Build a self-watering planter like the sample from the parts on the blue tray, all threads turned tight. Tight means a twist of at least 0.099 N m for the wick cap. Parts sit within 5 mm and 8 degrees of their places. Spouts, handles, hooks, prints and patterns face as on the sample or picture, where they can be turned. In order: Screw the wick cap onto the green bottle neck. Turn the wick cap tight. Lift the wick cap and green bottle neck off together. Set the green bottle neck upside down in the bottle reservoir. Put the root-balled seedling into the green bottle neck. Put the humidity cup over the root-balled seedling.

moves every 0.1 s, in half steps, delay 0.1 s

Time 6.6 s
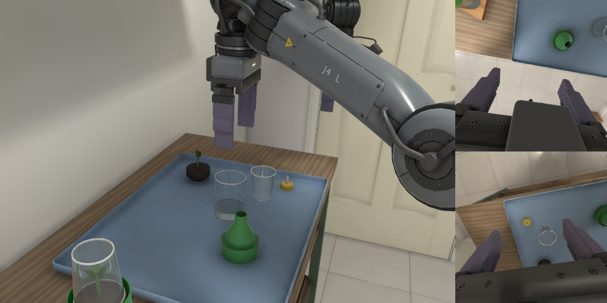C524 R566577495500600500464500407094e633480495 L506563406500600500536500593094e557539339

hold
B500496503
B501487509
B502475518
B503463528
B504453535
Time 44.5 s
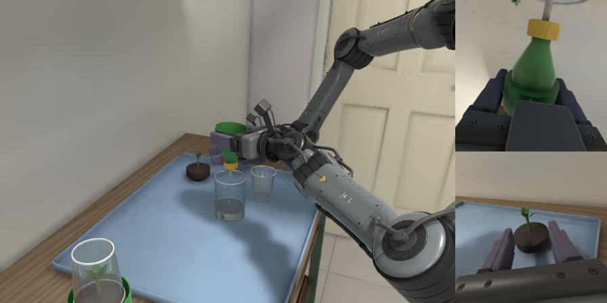C524 R490630529404519481480500598049e593552550 L502592479434512574425500434073e563581352

R471512490 L502560500
R469510491 L500560500
R472508492 L500560500
R474506494 L500554500
R478506495 L500546500
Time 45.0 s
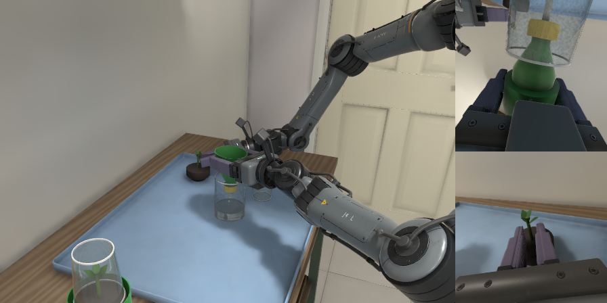C524 R482633526404519481480500598019e588556545 L502608479434512574425500434073e567585355

R483504498 L500534498
R489502498 L500520498
L500510500
R498500500
hold
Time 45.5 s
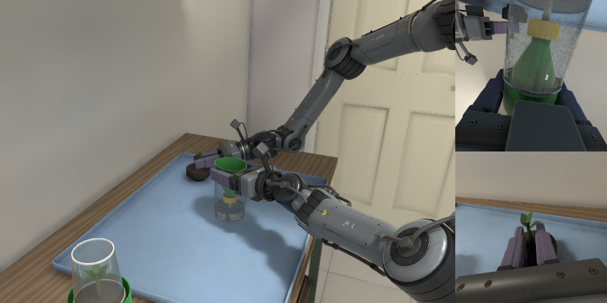C524 R479633525404519481480500598019e586558543 L502614479434512574425500434073e569587357

hold
R500500502500500500490 L500502500500500500520
hold
hold
hold
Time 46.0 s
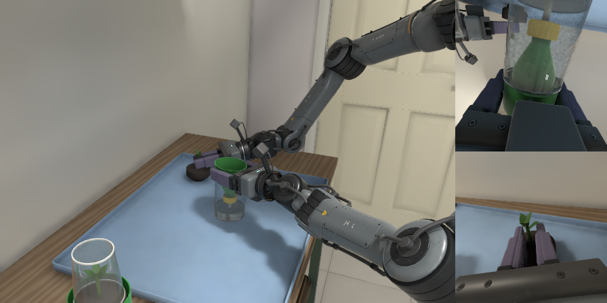C524 R479633526404519481480500598018e586558543 L502614479434512574425500434074e569587357

hold
hold
R500496500 L502500500
R500486500 L508498492
R502472500 L516498482
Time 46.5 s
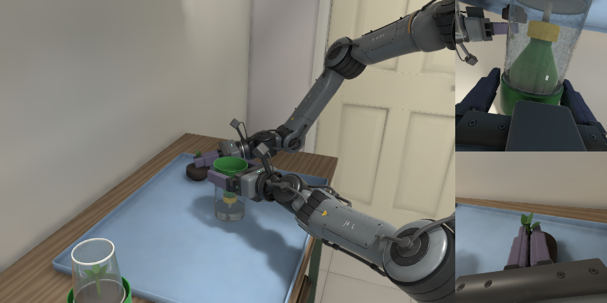C524 R479633526404519481480500598007e586557543 L502615479434512574425500434093e569587357

R503452493500496498500 L527496467
R504436489502488498500 L535494457
R509436477503474497500 L541492454
R517440465503464495500 L546494457500502500500
R522444460503460493500e517446523 L560506468498506498500
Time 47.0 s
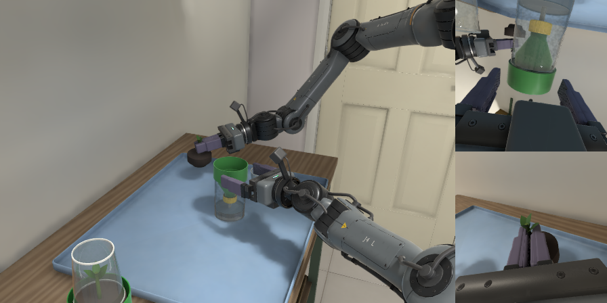C524 R481619522408522468467499595007e591546550 L511613469434512574425500434093e572589346

R523444458503458495500e521454520 L577520487498510498500
R523444458503458495500e524466517 L582534518498512498500
R525446457503458495500 L576540546497512497500
R525442457502456498500 L563536570495512497500
R525444455502456498500 L544534578495514497500
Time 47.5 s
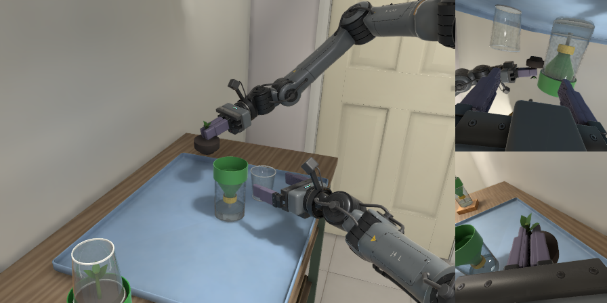C524 R487603510427527437434499575007e597535556 L531621472442516580419500441093e577592341

R526448451502458498500 L519536576495514497500
R527452449500458498500 L500538564496510499500
R529458446500458498500 L493528541498506498500
R528462442500458500500 L496514517500504498500
R527472437498458500500 L497506503
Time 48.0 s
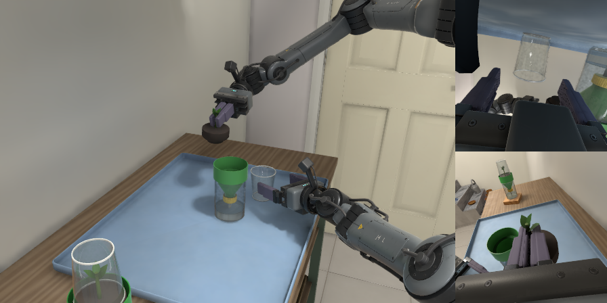C524 R495590497458528414410500544007e595528556 L535629489450519584414500449093e578593357

R526484435496458499500
R527494437496458499500
R527504437496460501500
R523514439496460501500
R521520448494460499500
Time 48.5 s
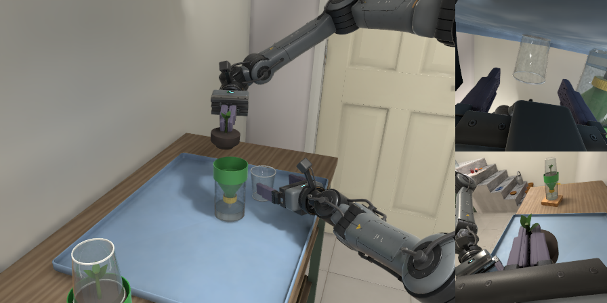C524 R502588479495525403400500506007e583527550 L534629489450519585414500450093e577593358

R515522466494468501500
R511522483496480501500
R505512495498490500500
hold
hold
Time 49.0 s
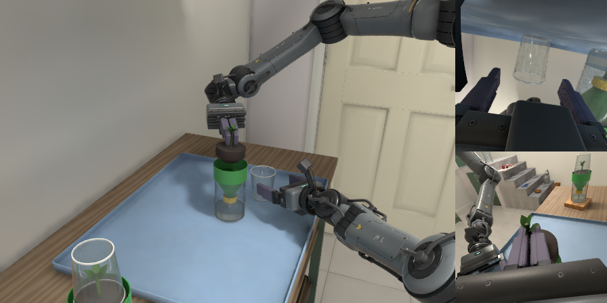C524 R506593472516522404401500484007e572532541 L534630488450519585414500450093e577593358

hold
R500512500 L492504512
R502524500 L487510523
R504530501 L483514533
R502534502 L481514533
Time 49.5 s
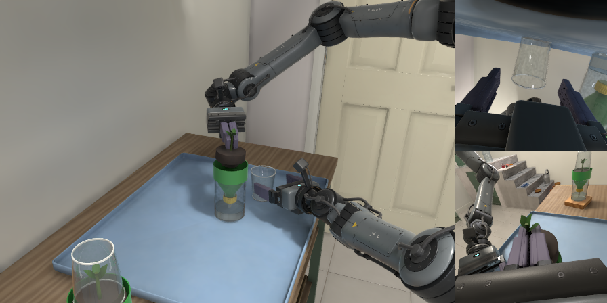C524 R506596472515522404401500484007e571534541 L532631492451519585414500450093e577593361

R502534500 L481512533
R500534500 L479510533
R498530500 L481508533
R498526498 L484506528
R498520498 L490504519
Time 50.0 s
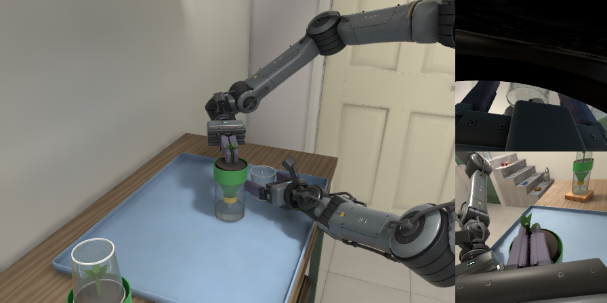C524 R506605473515522404401500484007e570540538 L527634501451519585414500450093e578591373

R498512500 L494504512
R500506500 L495502505
hold
hold
hold
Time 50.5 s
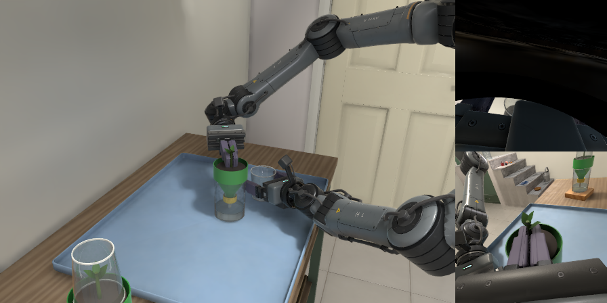C524 R506607472515522404401500484007e569542536 L526634503451519585414500450093e579590378

R500500500502500500512 L500500500500500500462
hold
R500500500500500500500
hold
hold
